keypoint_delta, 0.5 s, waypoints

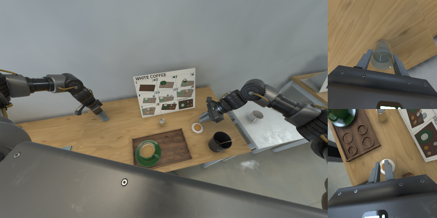R 226 569 333, -51 86 0, 1 1 100, 13. L -434 640 416, 4 100 4, -72 0 70, 57. Base. Head 11 54. Camera 1567, 0 81 58, 100 0 0

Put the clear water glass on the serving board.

R500500500 L504486498505501495493501506 B500500500 E500500
